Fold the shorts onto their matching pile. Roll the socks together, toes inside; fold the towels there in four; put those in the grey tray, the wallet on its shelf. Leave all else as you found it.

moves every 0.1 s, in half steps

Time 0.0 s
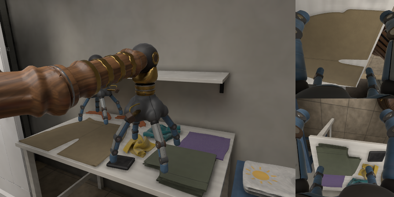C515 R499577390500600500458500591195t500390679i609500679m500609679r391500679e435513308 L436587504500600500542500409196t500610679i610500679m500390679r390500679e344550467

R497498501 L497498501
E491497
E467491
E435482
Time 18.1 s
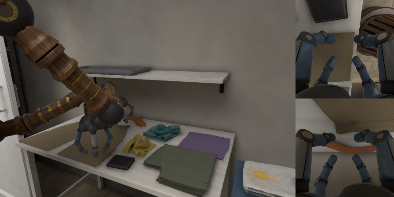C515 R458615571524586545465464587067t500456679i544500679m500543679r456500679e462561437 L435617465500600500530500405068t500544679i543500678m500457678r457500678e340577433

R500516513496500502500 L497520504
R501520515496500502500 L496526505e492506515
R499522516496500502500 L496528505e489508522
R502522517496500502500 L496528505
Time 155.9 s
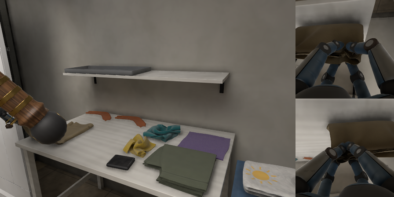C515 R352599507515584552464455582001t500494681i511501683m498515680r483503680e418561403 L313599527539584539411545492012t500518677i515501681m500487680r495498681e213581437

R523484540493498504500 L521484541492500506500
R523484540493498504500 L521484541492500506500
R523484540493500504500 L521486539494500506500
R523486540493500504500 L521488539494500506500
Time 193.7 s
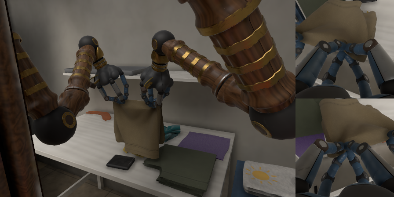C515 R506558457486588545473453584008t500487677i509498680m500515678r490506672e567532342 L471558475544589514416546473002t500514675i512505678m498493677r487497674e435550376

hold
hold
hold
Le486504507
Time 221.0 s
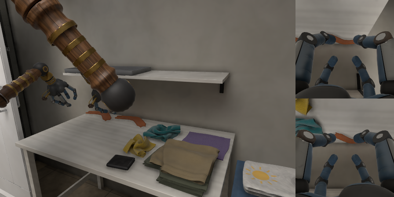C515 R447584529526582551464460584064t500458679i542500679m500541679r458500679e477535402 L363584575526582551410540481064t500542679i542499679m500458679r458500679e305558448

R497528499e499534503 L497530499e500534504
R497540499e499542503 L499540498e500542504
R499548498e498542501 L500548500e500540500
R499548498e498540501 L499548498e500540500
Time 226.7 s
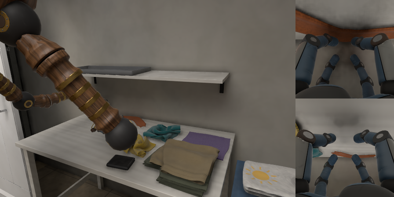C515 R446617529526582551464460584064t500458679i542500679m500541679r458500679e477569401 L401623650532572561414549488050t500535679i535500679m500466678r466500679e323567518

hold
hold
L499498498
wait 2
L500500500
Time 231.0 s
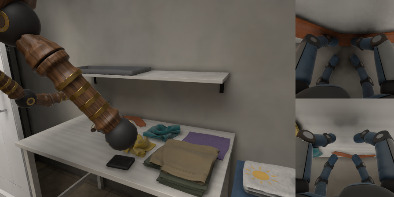C515 R446617529526582551464460584064t500458679i542500679m500541679r458500679e477569402 L403627652532572561413549488049t500534679i534500679m500466678r466500679e325564521

Li501501501
L499500498t500503501
Li502501501
hold
L497502499
Lt500503500
Lt500504501
hold
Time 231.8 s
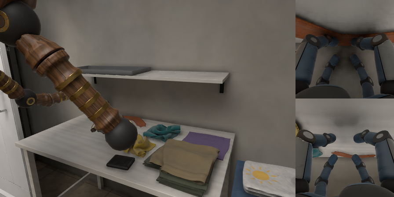C515 R447617529526582551464459584064t500458679i542500679m500541679r458500679e477569402 L403627653532572561414549488049t500534678i534500679m500466678r466500679e325564521

Li503501501
L498502496
L494502488
L488502477499500498500
L482504464497502499500
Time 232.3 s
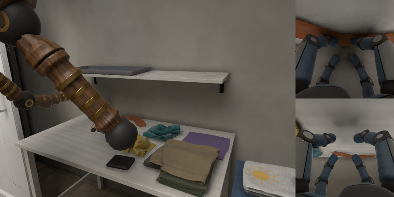C515 R446617529526582551464460584064t500458679i542500679m500541679r458500679e477569402 L401627649532572561414549488049t500534679i535500679m500466678r466500679e324566519

L480504456
L480504452498502501500
L480504452496504502500
L481504454496504502500t500504502
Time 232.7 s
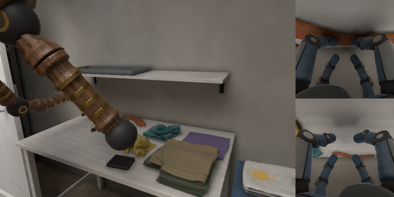C515 R446617529526582551464459584064t500458679i542500679m500541679r458500679e477569402 L397627640533574559413548489050t500535679i535500679m500466678r466500679e319573510

L482504453496504502500i503502500
L482504453496504502500
L482504453496504502500
L484504452496504500500i502501501
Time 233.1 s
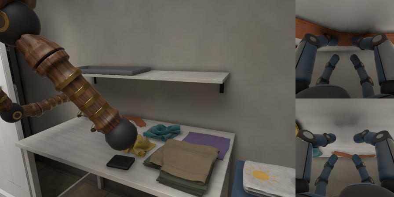C515 R446617529526582551464459584064t500458679i542500679m500541679r458500679e477569402 L394627629534575556412546491050t500535679i535500678m500466678r466500679e315579502

L487504453496504500500
L490504454496504502500
L491506453496506502500t500504501
L492506450496508502500
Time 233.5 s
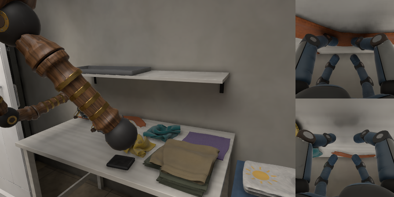C515 R446617529526582551464460584064t500458679i542500679m500541679r458500679e477569402 L392627619535577553411545494049t500534679i535500679m500466678r466500679e313583494

L494504449495508503500
L497504450495508503500i502501501
L499504451496508502500
L498506449496508502500
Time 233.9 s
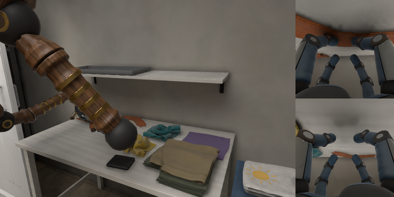C515 R446617529526582551464460584064t500458679i542500679m500541679r458500679e477569402 L392627610536579550410543497050t500535679i535500679m500466678r466500679e311586487

L500506448495508503500
L502506447495508503500t500504502i502500501
L502504447495510503500
L504504446496510502500
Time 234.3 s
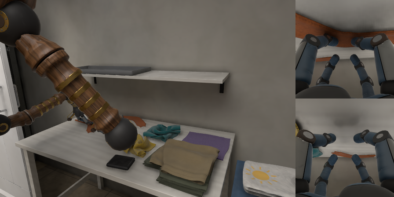C515 R447617529526582551464460584064t500458679i542500679m500541679r458500679e477569402 L392627598538581545409541503050t500535679i535500679m500466678r466500679e310588480

L505506448496508500500
L505506448495510503500
L505506448495510503500
L506506445495510503500
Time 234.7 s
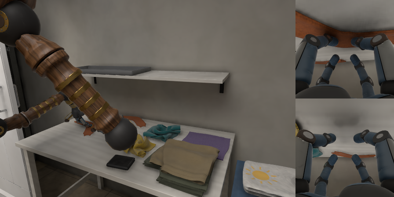C515 R446617529526582551464459584064t500458679i542500679m500541679r458500679e477569402 L393627588539583541408539508050t500535679i535500679m500466678r466500679e309590474

L505506453496508502500
L503506471
L501506488497502499500
hold
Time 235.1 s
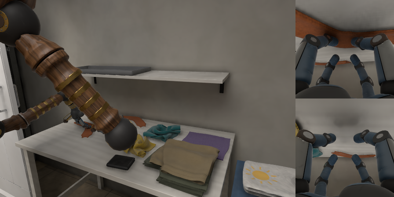C515 R447617529526582551464459584064t500458679i542500679m500541679r458500679e477569402 L394627582540584538408538511050t500535679i535500679m500466678r466500679e309590470

hold
L501506477497504499500
L504506455496508502500
L505506444496508502500t500505501
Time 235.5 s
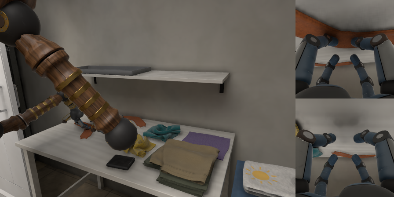C515 R446617529526582551464460584064t500458679i542500679m500541679r458500679e477569402 L395627576540585536408537514049t500534679i535500679m500466678r466500679e309591468

L505506444496508502500
L504506446496508502500
L502506447496508502500t500505502i503501501
L500506448495506503500
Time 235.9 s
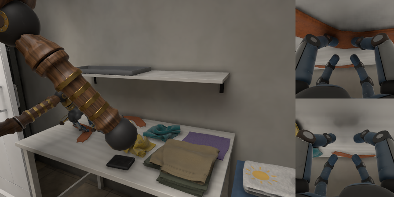C515 R447617529526582551464459584064t500458679i542500679m500541679r458500679e477569402 L396628566540586532409536518050t500535678i534500679m500466678r466500679e308592461

L500506448495506503500
L500506448496506502500t500504502
L499506446496506502500
L499506446496506502500
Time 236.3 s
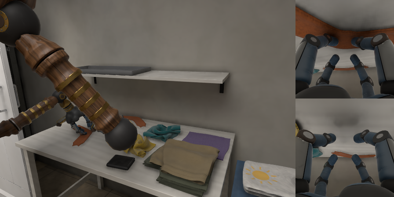C515 R447617529526582551464459584064t500458679i542500679m500541679r458500679e477569402 L396628554539587528409534522050t500535679i535500679m500466678r466500679e307592454

L499506446496508502500
L500506448496506502500
L498506449496506502500t500504502
L497506447496506502500
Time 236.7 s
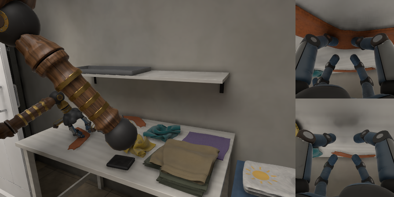C515 R447617529526582551464459584064t500458679i542500679m500541679r458500679e477569402 L396628543539589525409532527050t500535679i535500679m500466678r466500679e306592447

L499506446496506502500
L499506446496506502500t500504502
L499508446496506502500
L497508447496506502500
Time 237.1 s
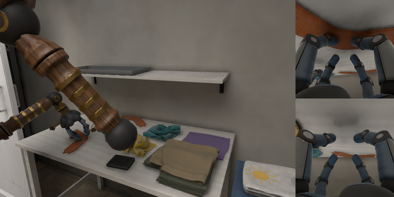C515 R447617529526582551464459584064t500458679i542500679m500541679r458500679e477569402 L396628532538590522410531530049t500534679i535500679m500466678r466500679e304592440

L497506447496504502500e497496463
L497506447496504502500
L498506449496504502500
L499508451498504501500
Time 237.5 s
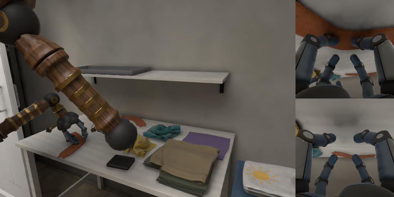C515 R447617529526582551464459584064t500458679i542500679m500541679r458500679e477569402 L396628522537591520410529533050t500535679i535500679m500466678r466500679e303591432

L499508458498504501500
L499508467
L499506476497502499500
hold
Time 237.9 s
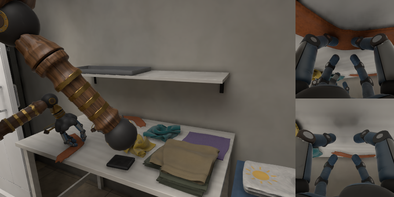C515 R447617529526582551464459584064t500458679i542500679m500541679r458500679e477569402 L396628515537591519411529535050t500535679i535500679m500466678r466500679e301590428

L499508494t500504501
L498508496497500499500
hold
L498506496i504500502
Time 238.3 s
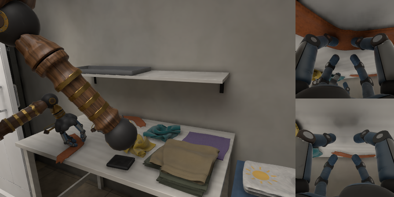C515 R447617529526582551464459584064t500458679i542500679m500541679r458500679e477569402 L396628515536591519411528535049t500534679i534500679m500466678r466500679e301590428

hold
hold
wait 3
R507498501t500504500i497500501m500497500r503500500 L499494498t500508501i509500501m500496500r496500500
R517498502t500504499i496500499m500495498r506500498 L499480498t500509501i510500501
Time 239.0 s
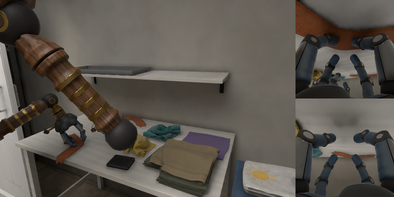C515 R447617529526582551464460584063t500459679i541500679m500541679r459500679e477569402 L396628515536591518411529535053t500537679i536500679m500465678r465500679e301590428

R527498509t500512496i484500494m500483494r517500494 L499464503t500508501i508500501
R535498516t500501500i499500500m500499500r501500500 L499454507501498497500t500499499i500500499r498500500
R538498525502498499500t500498501m500504502r496500502 L504464521503492496500t500496499i496500499
R534498534502496499500 L509480534505488493500
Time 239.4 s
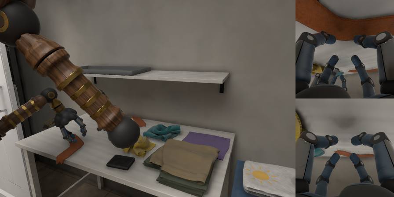C515 R454617532526582551464460584048t500465678i534500677m500533677r467500677e480567402 L396620516537591519411530534061t500542679i542500679m500462678r462500679e302591432

R527498535502496499500 L512490545504488491500
R523498531504498498500 L512492550505488493500t500499500
R518498527 L513494552505490493500
R516498521502498499500 L513494552503492494500
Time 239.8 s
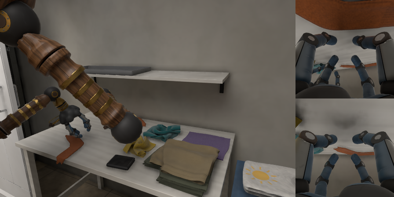C515 R461617540525581553461459582057t500462679i538500679m500539679r462500679e481565407 L400618528540588527409534526058t500539679i539500679m500462678r461500679e304592438

R515498519502498499500 L511494551503492494500
R513498520502498499500 L511496553504492495500
R511498521502498499500 L513496552504492495500
R513498520502498499500 L515496551503492494500
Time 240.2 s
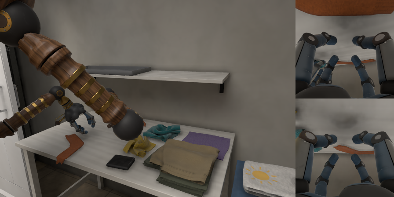C515 R464617545525581554460458581057t500462679i538500679m500539679r462500679e483564410 L403617540541586531409536521058t500539679i539500679m500462678r461500679e306592447

R512498519502498499500 L515496551503492494500
R509498518502498499500 L513498552504494495500
R510498520502498499500 L515498551504494495500
R510498520502498499500 L515498551503492494500
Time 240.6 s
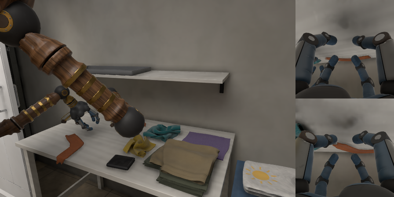C515 R467617550525580555459458581057t500462679i538500679m500539679r462500679e483562413 L407617552542583535409539517058t500539679i539500679m500462678r461500679e309592456

R510498520502498499500e508488516 L517498550503492494500
R510496520502498499500 L517498550504492495500
R511496521502498499500 L519496551504492495500
R511498521502498499500 L520498548503492494500
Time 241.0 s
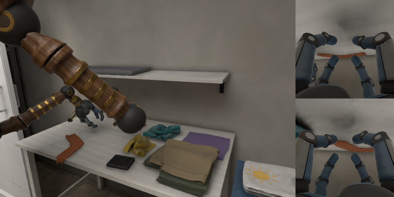C515 R469617554524580556457457580057t500462679i538500679m500539679r462500679e485560416 L411617562543581540410541513058t500539679i539500679m500462678r461500679e311591465

R511498521502498499500 L520498548503494494500
R510498524 L522498547503494496500
R511498526 L524498546504496498500
R510498524 L526500545504498498500
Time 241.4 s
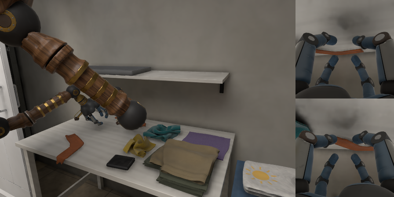C515 R473617560524579556456457579057t500462679i538500679m500539679r462500679e485558420 L417617575543579544410544509058t500539679i539500679m500462678r461500679e314589475

R510498524 L525500548501498497500e512484557
R510498524 L525498548501498497500
R507498523 L525498548
R509498522 L527500544502498499500
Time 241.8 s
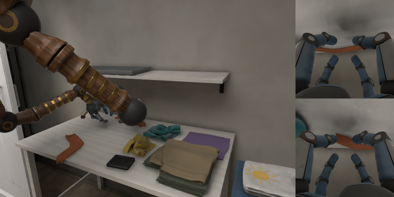C515 R475617566524579556456457579057t500462679i538500679m500539679r462500679e485557425 L424617586543578545411544508058t500539679i539500679m500462678r461500679e317585486

R507498523 L527498544504498498500
R507498523e502486526 L525498543503498496500
R507498523e502484526 L526500545501498497500
R509498522e499488525 L527500544502498499500
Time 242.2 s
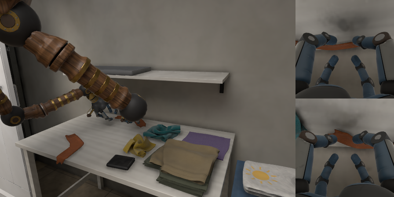C515 R477617571524579556456457579057t500462679i538500679m500539679r462500679e486554430 L429618595543577546411545507058t500539679i539500679m500462678r461500679e321580496

R507500523e498490526 L527500544502498499500
R508500525e497490529 L527500544501498497500
R509498527e497488529 L527500544503498496500
R510500524e495488530 L526502545
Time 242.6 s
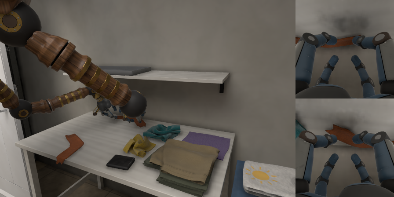C515 R480618577524579556456457579057t500462679i538500679m500539679r462500679e485552436 L437618607543576548412546506058t500539679i539500679m500462678r461500679e327575505

R508502525e495486530 L526502545502498499500
R510502528 L526502545502496499500
R514502531 L525506543503496496500
R516504530 L524508542
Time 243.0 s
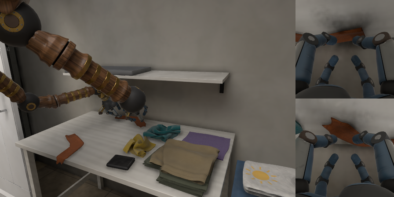C515 R483619584524579556456457579057t500462679i538500679m500539679r462500679e484549442 L443620618543575550412547505058t500539679i539500679m500462678r461500679e334567513

R511514526 L517516532502498499500
R507524519 L511524521
R504522512 L504524512
R503516505 L500516504
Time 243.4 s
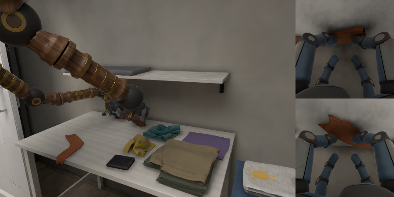C515 R485623589524579556457457579057t500462679i538500679m500539679r462500679e481548447 L446624624543575551412547504058t500539679i539500679m500462678r461500679e339562517

R500508500 L500508500
hold
hold
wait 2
R498498501 L497498499
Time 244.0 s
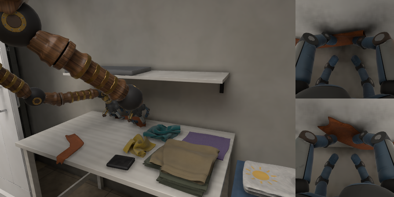C515 R486625589524579556456457579057t500462679i538500679m500539679r462500679e481549447 L447626624543575551412547504058t500539679i539500679m500462678r461500679e340561518

R498500501 L497500499
L498500501
L500502500
hold
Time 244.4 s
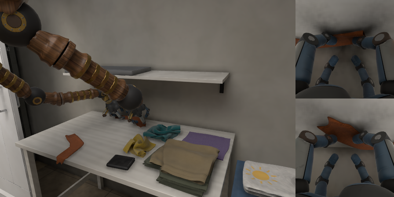C515 R486625589524579556456457579057t500462679i538500679m500539679r462500679e481549447 L447626624543575551412547504057t500538678i539500679m500462678r461500679e340561518

R500500500 Lt500501501
hold
R498500501 L497502499
R498500501 Lt500502501
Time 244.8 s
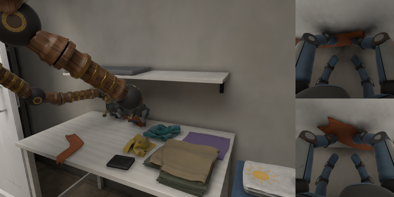C515 R486625590524579556456457579057t500462679i538500679m500539679r462500679e480549448 L447626624543575551412547504056t500537679i539500679m500462678r461500679e340561518

R498500501
Lt500503501
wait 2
L497502499t500503501
R498500501 Lt500504501
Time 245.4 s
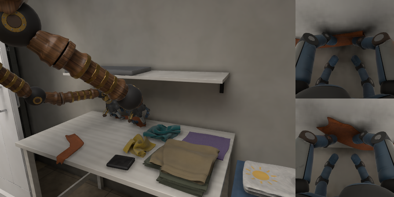C515 R486626590524579556456457579057t500462679i538500679m500539679r462500679e480549448 L447626624543575551412547504057t500538679i539500679m500462678r461500679e340561518

hold
R498500501
hold
R499500498
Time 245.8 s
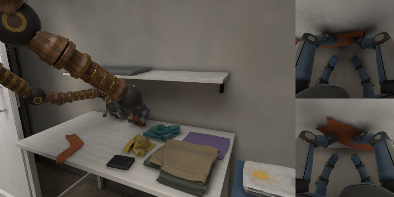C515 R486626591524579557456457579057t500462679i538500679m500539679r462500679e480549449 L447626625543575551412547504057t500538679i539500679m500462678r461500679e340560518

R499500498 Lt500504501
L497504499
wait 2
Lt500504502
R498500501 Lt500505502i501501500
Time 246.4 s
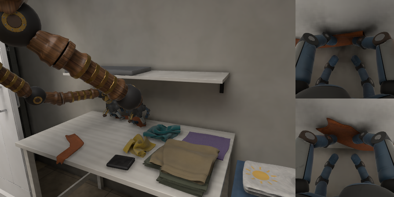C515 R486626590524579556456457579057t500462679i538500679m500539679r462500679e480549449 L447626625543575551412547504057t500538678i538500679m500462678r461500679e341560518

hold
R498500501
R500502500 Li501500501
Rt500499501 Lt500505502
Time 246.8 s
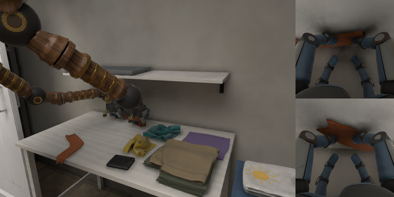C515 R486627591524579556456457579056t500462678i538501679m500539679r462500679e480548449 L447626625542575551412547504057t500538678i539500679m500462678r461500679e341560518

Rt500498501
R498500501i501499500
hold
Rt500497501
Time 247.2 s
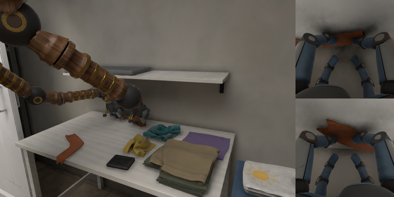C515 R486627591524579556456457579056t500462678i538500679m500539679r462500679e479548450 L447626625543575551412547504057t500539679i539500679m500462678r461500679e341560518

Lt500505502
Rt500497501
hold
Rt500502501i498500501m500497500r503500500 Lt500499501i497500500m500502500r503500500
R496502497t500504500i496500500m500495500r505500500 L496506497t500496500i494500500m500504500r505500500
R496504497t500504500i495500500r505500500 L497506495t500495500
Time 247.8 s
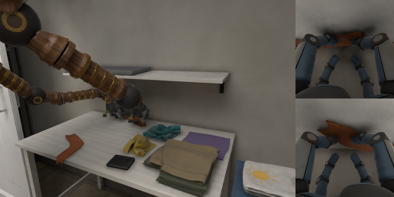C515 R486627591524579556456457579050t500466679i536500679m500535679r465500679e479548449 L447627624542575551412547504051t500534678i535500679m500464679r464500679e341560518

R495504496t500505500i495500500m500495500r505500500 L497506495t500495500i494500500m500504500r505500500
R495504496i496500500m500495500r505500500 L497504495t500496500i495500500m500504500r505500500
R495504496t500503501i496499500m500495500r505500500 L497504495t500497501i495501500m500504500r505500500
Rt500503501i496499501m500495500r506500500 L497504495t500497501i495501500m500504500r505500500
